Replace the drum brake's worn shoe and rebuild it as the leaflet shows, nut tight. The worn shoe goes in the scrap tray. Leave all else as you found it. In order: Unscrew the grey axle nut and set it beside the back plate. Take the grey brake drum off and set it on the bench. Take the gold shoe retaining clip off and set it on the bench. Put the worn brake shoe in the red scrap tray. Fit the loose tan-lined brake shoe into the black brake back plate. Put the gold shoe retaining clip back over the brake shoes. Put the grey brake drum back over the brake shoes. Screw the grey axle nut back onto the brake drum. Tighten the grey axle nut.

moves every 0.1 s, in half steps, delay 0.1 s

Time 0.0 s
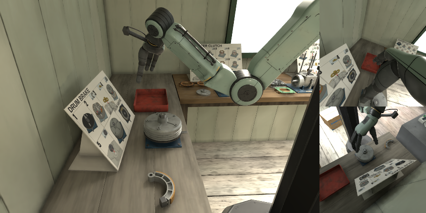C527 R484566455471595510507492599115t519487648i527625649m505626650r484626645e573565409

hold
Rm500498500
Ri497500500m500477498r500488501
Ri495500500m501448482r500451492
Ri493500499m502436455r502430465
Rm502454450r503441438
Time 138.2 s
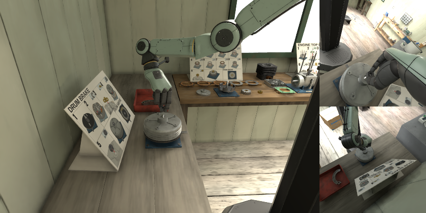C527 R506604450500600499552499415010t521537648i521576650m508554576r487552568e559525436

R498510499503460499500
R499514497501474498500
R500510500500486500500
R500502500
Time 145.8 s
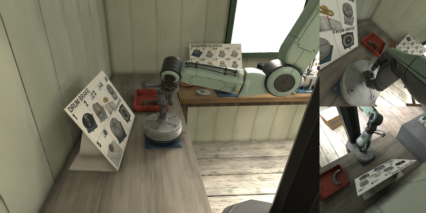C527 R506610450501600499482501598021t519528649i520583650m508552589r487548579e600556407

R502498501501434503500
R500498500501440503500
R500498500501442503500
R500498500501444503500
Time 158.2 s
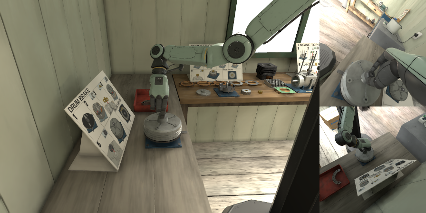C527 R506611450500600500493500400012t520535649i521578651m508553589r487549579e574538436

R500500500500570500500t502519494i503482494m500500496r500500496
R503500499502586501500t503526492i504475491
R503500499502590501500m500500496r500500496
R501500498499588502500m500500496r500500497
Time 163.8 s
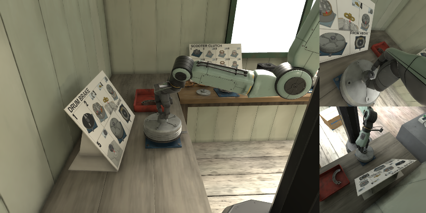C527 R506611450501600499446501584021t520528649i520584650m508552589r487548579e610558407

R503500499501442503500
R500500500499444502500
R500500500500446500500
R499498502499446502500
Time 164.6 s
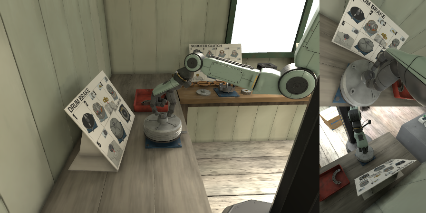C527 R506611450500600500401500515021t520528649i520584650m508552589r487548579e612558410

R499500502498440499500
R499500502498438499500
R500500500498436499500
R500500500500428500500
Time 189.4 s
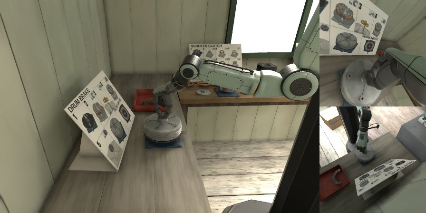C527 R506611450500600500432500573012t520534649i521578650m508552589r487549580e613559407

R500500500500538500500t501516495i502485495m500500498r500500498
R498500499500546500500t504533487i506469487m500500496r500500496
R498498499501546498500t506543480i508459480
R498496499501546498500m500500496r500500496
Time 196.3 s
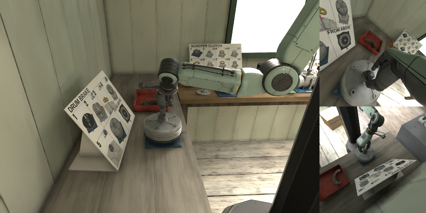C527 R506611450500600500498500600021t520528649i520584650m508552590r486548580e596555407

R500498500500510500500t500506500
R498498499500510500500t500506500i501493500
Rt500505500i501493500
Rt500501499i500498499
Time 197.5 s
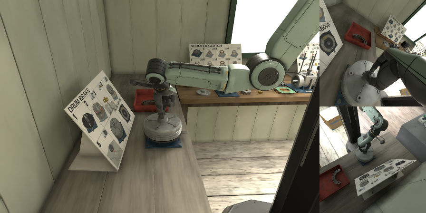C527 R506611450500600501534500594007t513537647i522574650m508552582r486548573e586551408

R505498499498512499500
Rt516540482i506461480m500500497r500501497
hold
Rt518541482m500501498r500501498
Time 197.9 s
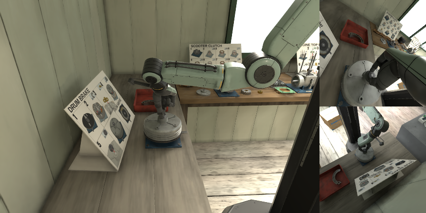C527 R506611450500600500540500591007t512537647i523574650m508552577r486550569e583549408

Rt514532489i504469487r500501499
Rt505511498i501489497m500500501r500500501
Rt500499500i501500500
Ri501501500
R504500498500502500500
Rt500500499i499500499
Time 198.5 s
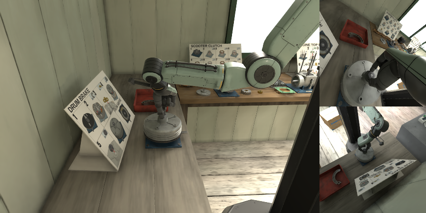C527 R506611450500600500541500591011t512535648i523577650m508552578r486550569e583549408

R500496500t500498499i499502499
R500478500t502493500i498506499m500499503r500499503
R503456499501500503500t505490501i497511500m500500507r500499506
R512442495505500512500t506490501i498512500m500500507r500499507
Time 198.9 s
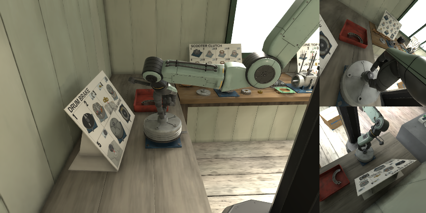C527 R506608450499600500541500591017t513531647i522581649m508552580r486549571e584550408

R520438493510500522500t505490501i499511500m500501507r500499506
R526440492514500529500t503491500i500509500m500500505r500499504
R532446488519500536500i500505500
R537452487521500544500t501497500m500500502r500500501
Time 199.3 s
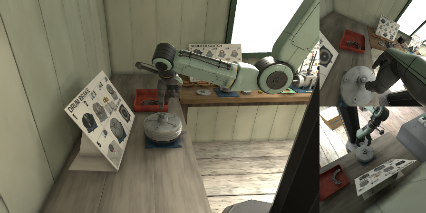C527 R510594449481598508541500591036t519518648i520595650m508552588r487548578e599556405

R542460487523500548500r500500501
R540468486523500548500
R534478489518500540500
R523486492513500530500
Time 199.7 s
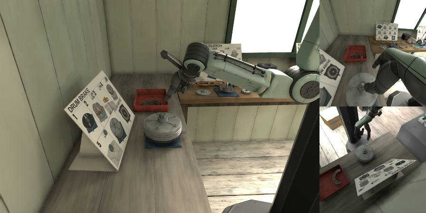C527 R517585447450583523541500591039t520516648i520596650m508552590r487548580e622560402

R509494496507500516500
hold
hold
hold
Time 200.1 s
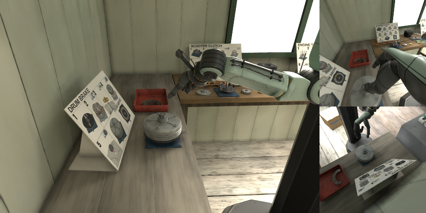C527 R519584446442577526541500591039t520516648i520596650m508552590r487548580e627560402

R502500501
hold
hold
hold
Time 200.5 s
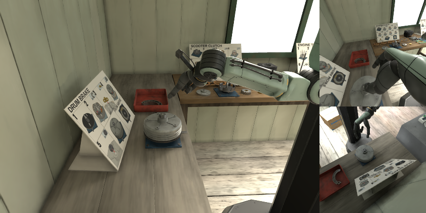C527 R519584446442577526541500591039t520516648i520596650m508552590r487548580e627560402

hold
hold
hold
hold
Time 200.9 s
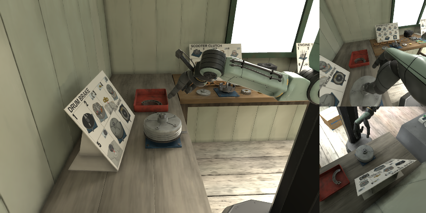C527 R519584446442577526541500591039t520516648i520596650m508552590r487548580e627560402

hold
hold
hold
hold
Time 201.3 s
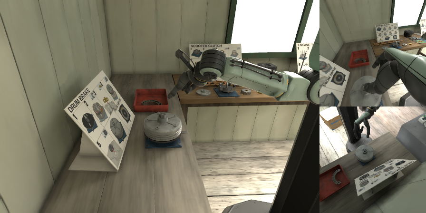C527 R519584446442577526541500591039t520516648i520596650m508552590r487548580e627560402

done
